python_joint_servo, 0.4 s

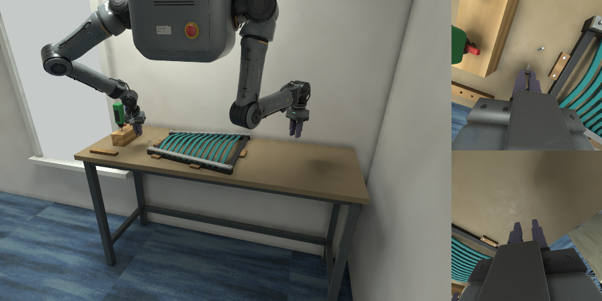R joints -14 -7 27 115 4 -99 6, 301 -392 152, 0 0 -100, -61 -79 0, 23. L joints -38 55 -6 110 -27 -42 83, 267 420 83, 29 8 -95, 25 -97 0, 10. Torso joints 623. Base. Camera -970 -414 641, 87 25 -42, 27 -96 0
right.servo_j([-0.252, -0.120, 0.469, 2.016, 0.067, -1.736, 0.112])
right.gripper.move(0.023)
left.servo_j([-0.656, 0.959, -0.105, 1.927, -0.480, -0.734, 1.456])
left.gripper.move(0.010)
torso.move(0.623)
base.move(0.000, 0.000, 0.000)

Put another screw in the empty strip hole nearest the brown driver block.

right.servo_j([-0.253, -0.120, 0.468, 2.016, 0.067, -1.735, 0.113])
left.servo_j([-0.806, 1.099, -0.241, 1.998, -0.029, -0.601, 0.836])
left.gripper.move(0.000)
